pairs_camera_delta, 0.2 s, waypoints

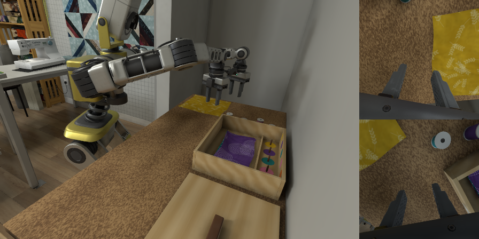R 157 -89 924, -5 89 45, 69 35 -63, 45. L 301 -142 1049, -5 90 44, -69 -35 64, 44. Base. Camera 1241, 5 -89 -44

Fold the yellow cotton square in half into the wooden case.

R: position x=+0 y=+0 z=+0 rotation rx=+0.1 ry=-0.1 rz=-0.1 | L: position x=+0 y=+0 z=+1 rotation rx=+0.2 ry=-0.1 rz=-0.3 | base forward=+0 left=+0 turn_left=+3.2
